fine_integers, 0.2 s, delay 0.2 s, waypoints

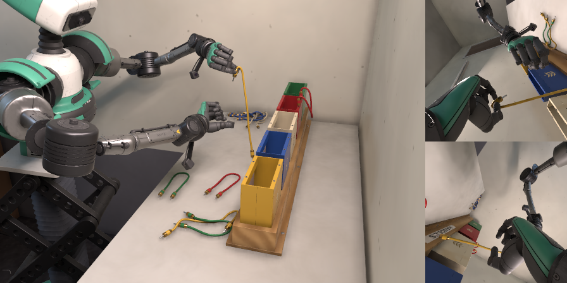R 543 37 193, 85 52 -12, -53 85 -1, 11, tips 18 29 106, 18 65 108, 6 44 74, -10 40 66, -22 39 59. L 565 92 325, 88 -37 -30, 32 92 -21, 0, tips 18 -36 106, 19 -56 108, 7 -45 63, -10 -43 56, -22 -42 51. Base. Camera 588 -1080 641, -8 90 -42, 100 8 -1
54292,3682,19278,-4724,16360,4076,1058,1772,2895,10612,1793,6546,10838,632,4360,7385,-952,4016,6583,-2151,3861,5907,56474,9221,32490,1670,18867,-4276,0,1811,-3568,10619,1915,-5586,10796,673,-4500,6297,-1005,-4320,5594,-2209,-4214,5087,0,0,0

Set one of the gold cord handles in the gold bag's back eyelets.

54273,3665,19300,-4723,16355,4078,1069,1765,2893,10605,1791,6546,10832,633,4375,7380,-962,4013,6543,-2122,3888,5840,56754,7138,36119,4825,17506,-4543,15,1909,-4766,10024,2157,-4231,9839,676,-4425,6318,-1052,-4171,5676,-2172,-4216,5077,-12,-36,-1
